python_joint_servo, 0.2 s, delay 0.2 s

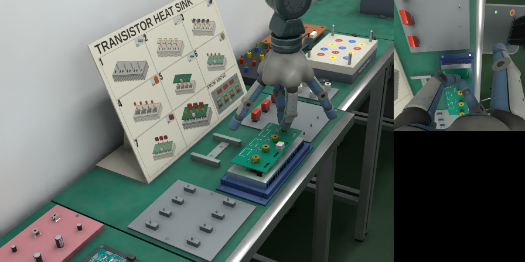R joints 30 -83 8 111 0 61 -84, 409 190 85, 0 1 -100, -73 68 0, 0, tips 0 -7 158, 102 0 154, 0 8 158, -106 0 152. Torso joints 488. Camera -91 1048 659, 56 -65 -51, -78 -62 -6
arm.servo_j([0.525, -1.449, 0.144, 1.934, -0.004, 1.059, -1.462])
arm.gripper.move(0.000)
arm.move_thumb(0.000, -0.007, 0.158)
arm.move_index(0.102, 0.000, 0.154)
arm.move_middle(0.000, 0.008, 0.158)
arm.move_ring(-0.106, 0.000, 0.152)
torso.move(0.488)

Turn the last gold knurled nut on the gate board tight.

arm.servo_j([0.588, -1.517, 0.187, 1.883, -0.002, 1.072, -0.529])
arm.move_thumb(0.000, 0.001, 0.153)
arm.move_index(0.098, 0.000, 0.156)
arm.move_middle(0.000, -0.006, 0.150)
arm.move_ring(-0.107, 0.000, 0.152)
